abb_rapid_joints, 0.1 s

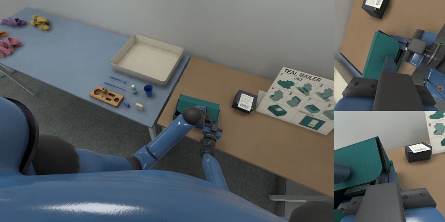R joints -18 -12 83 -116 -30 126, 532 -173 902, 98 -15 -9, -16 -98 -7, 6. L joints -39 6 104 -2 -73 -51, 491 -103 966, 49 -35 -80, -86 -9 -49, 0. Torso joints 763. Base. Camera 94 15 1671, 48 11 -87, 22 -98 0
T_ROB_R: MoveAbsJ [-18.1,-12.4,82.6,-115.8,-29.9,126.0], vmax, fine, tool0;
T_ROB_R: g_MoveTo 6.3;
T_ROB_L: MoveAbsJ [-38.7,6.1,104.1,-2.3,-73.2,-51.5], vmax, fine, tool0;
T_ROB_L: g_MoveTo 0.0;
Set_torso [762.6];
Set_base [0.0,0.0,0.0];

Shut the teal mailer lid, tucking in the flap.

T_ROB_R: MoveAbsJ [-18.1,-12.4,82.8,-115.2,-29.8,125.4], vmax, fine, tool0;
T_ROB_R: g_MoveTo 0.0;
T_ROB_L: MoveAbsJ [-39.0,6.1,98.9,-5.8,-64.9,-49.8], vmax, fine, tool0;
Set_base [0.0,0.1,0.0];
